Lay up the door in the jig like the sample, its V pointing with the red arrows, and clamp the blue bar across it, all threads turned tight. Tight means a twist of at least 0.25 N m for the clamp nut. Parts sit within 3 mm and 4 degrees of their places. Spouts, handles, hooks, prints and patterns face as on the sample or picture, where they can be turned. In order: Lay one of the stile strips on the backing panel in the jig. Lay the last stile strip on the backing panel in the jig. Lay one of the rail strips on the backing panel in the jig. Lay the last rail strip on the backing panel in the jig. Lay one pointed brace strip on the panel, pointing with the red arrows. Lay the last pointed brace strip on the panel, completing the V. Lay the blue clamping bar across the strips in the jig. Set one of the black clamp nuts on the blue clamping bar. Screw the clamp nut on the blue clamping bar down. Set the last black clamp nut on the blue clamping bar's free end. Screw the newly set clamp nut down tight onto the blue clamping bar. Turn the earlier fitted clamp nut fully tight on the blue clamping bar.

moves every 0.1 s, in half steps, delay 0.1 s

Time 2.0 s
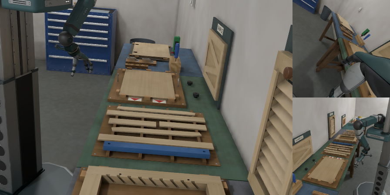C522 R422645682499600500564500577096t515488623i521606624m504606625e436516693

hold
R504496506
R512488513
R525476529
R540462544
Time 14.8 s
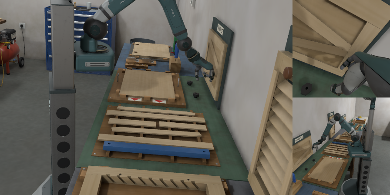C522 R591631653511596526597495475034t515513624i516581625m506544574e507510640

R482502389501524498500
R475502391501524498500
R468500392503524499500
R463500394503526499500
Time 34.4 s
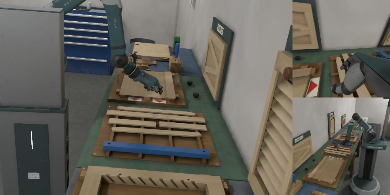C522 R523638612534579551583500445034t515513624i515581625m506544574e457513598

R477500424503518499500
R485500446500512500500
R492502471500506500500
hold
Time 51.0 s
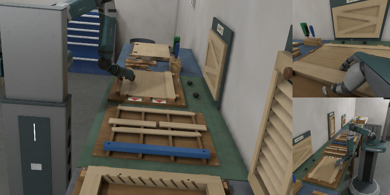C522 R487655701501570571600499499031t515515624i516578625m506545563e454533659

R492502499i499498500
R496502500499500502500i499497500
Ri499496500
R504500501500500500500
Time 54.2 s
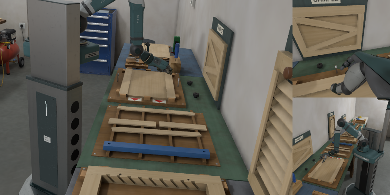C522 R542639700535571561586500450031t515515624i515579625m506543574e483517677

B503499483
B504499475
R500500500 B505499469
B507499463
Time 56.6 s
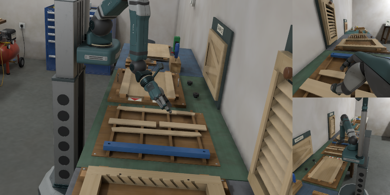C522 R538639567570571494491500400031t515515624i515579625m506543574e493517612

B510498440
R500500500 B509498446
B508498451
B507498457
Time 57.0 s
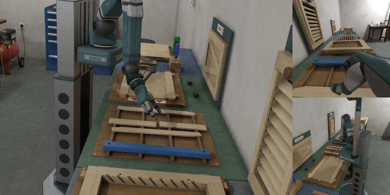C522 R524639550568571482474500404031t515515624i515579625m506543574e487517602

B506498463
B505498470
R500500500 B504498476
B502498483
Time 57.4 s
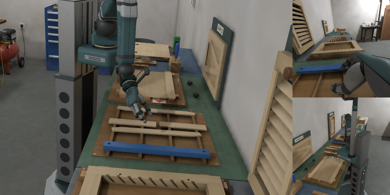C522 R515639541566571475464500407031t515515624i515579625m506543574e483517596

R502498501 B501498490
hold
hold
hold
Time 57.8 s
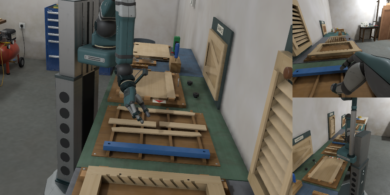C522 R513639540566571473462500408031t515515624i515579625m506543574e482517595

R508500507500498500500t500498500i500502500 B500500500
R520500519500494500500
R540500535500490500500
R556500548498484499500
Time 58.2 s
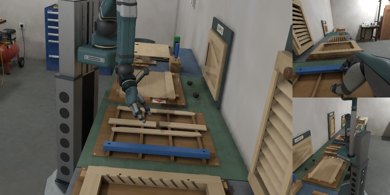C522 R516639542566571475465500406033t515514624i515580625m506543574e483517596

R567500559498480499500
R573500564501478498500
R576500567501478498500
R577500566501478498500
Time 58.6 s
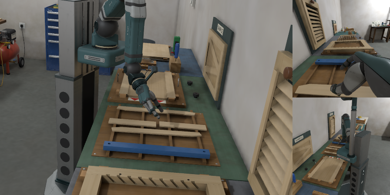C522 R531639555570570485479500402034t515513624i515581625m506543574e491517600

R577506566501478498500
R573518564499478497500
R556540548499482497500
R537558532500488500500
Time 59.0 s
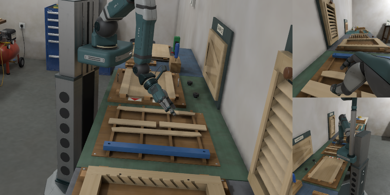C522 R546641569572569496495500400034t515513624i515581625m506543574e501519605

R519552516
R508536507
R501518503
hold
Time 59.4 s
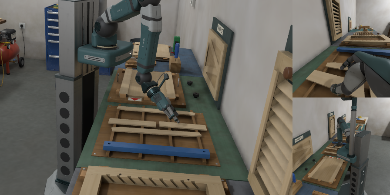C522 R550651572572569499499500400034t515513624i515581625m506543574e509529602

hold
hold
R498508499
R498520499
R500530500501500498500
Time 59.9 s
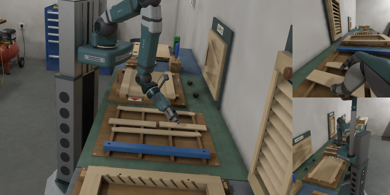C522 R549652572572569499499500400034t515513624i515581625m506543574e509530602

R501534498
R501530498
R498520499500500500500
R498510499
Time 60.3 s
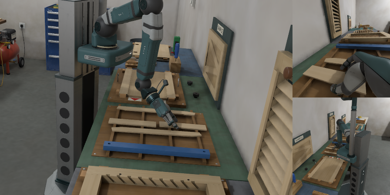C522 R550659572573569499498500400034t515513624i515581625m506543574e512537599

hold
hold
Rt500506500i500494500
Rt500503500i500498500
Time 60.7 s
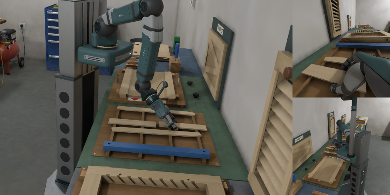C522 R549660572573569499498500400034t515513624i515581625m506543574e512538599

Rt501507500i501494500m500500499
Rt500504500i500495500m500500501
hold
Rt500501500i500498500
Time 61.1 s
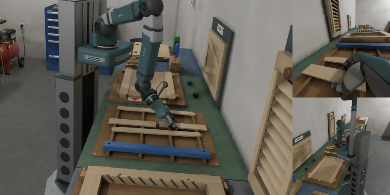C522 R549660572572569499498500400026t515518624i515575625m506543574e512538599

Rt501506499i501494499m500500498
Rt501511498i501490498m500500497
Rt501511498i501489498m500500497
Rt501512498i501488498m500500497
Rm500500497
Rm500500497
Rm500500497
R500498500
R500488500m500500497
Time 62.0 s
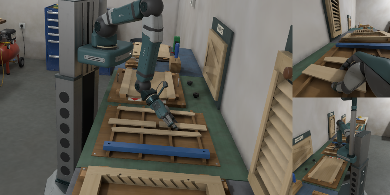C522 R549660572572569499498500400024t515519624i515574625m506543568e512538599

R500472500
R500446500m500500497
R500426500
R500418500
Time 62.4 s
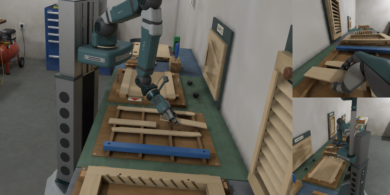C522 R549652572572569499498500400024t515519624i515574625m506544565e510532601

R500420500t500512498m500501498
R502436501
R501458503
R502480501
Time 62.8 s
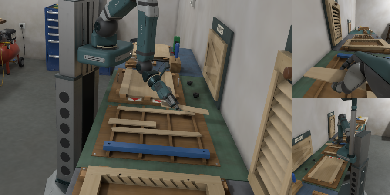C522 R549636572572569499498500400025t515519624i515574625m506544563e502516609

R500494500
R500500500
hold
hold
B497500495
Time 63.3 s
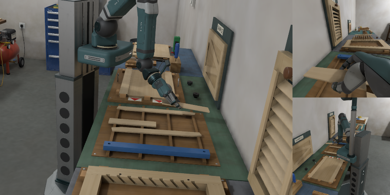C522 R549635572572569499498500400025t514519624i515574625m506545563e501514610

B491500487
B485500476
B479501466
R498500499 B473501456
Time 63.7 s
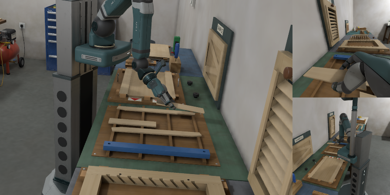C522 R541635569572569496494500400025t514519624i515574625m506545563e496514610

B467502449
B462502442
R498498499 B458503436
B455503430
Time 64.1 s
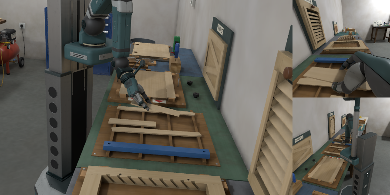C522 R512635562571569485479500402025t514519624i515574625m506545563e476514609

B452504426
B449504423
R497498501 B447504421
B445505419
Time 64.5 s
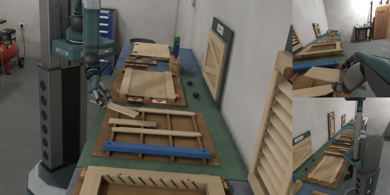C522 R468635558565569469457500410025t514519624i515574625m506545563e445514613

B445505419
B446505421
B448504424
R500500500500500500500 B449504426
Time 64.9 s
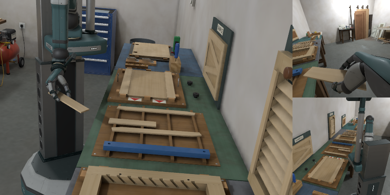C522 R421635567556569454436500423025t514519624i515574625m506545563e411514625

B452504430
B455504434
B459503442
B464503449
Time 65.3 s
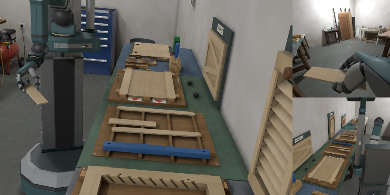C522 R383635584544569443421500439025t514519624i515574625m506545563e385514643

R502500501 B469502456
Rt502512498m500501500 B474502464
B480502472
B487501480
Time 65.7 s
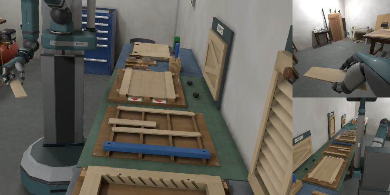C522 R362635598537569437414500450025t515519624i515574625m506545563e371514658

R501502498 B493501490
R503502497 B495501495
B490501496
B478501496
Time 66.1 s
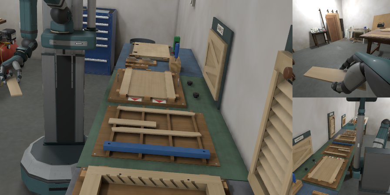C522 R358635602535569437412500452025t515519624i515574625m506545563e367514663

B465501498
B453501501
B445501501
B440500501
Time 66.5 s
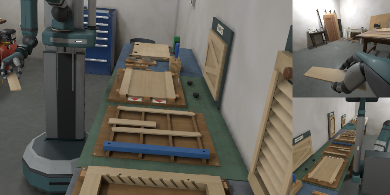C522 R352635619533569436411500454025t515519624i515574625m506545563e364514677

B438500501
B438500500
B440500499
B446499500
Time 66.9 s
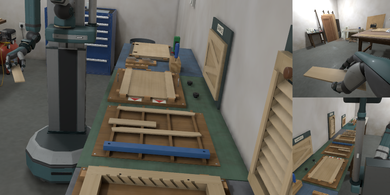C522 R347635647533569435411500455025t515519624i515574625m506545563e359514704

B453499500
B464499499
B475499498
B488499500
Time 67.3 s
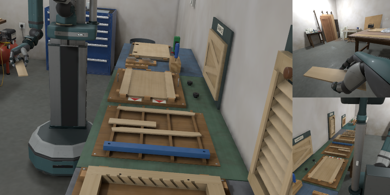C522 R344635666532569435410500456025t515519624i515574625m506545563e356514725

hold
hold
hold
R499498502
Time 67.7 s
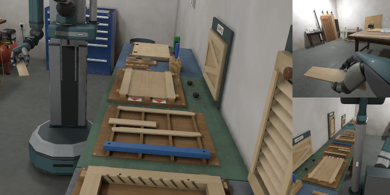C522 R345635667533569435411500455025t515519624i515574625m506545563e356514727

hold
hold
hold
hold
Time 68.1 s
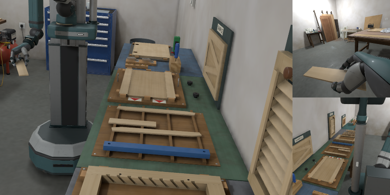C522 R344635667532569435410500456025t515519624i515574625m506545563e356514728

hold
R513500499500498500500 B500500500
R529500497500494500500
R554500494500486500500
R577500490500482500500
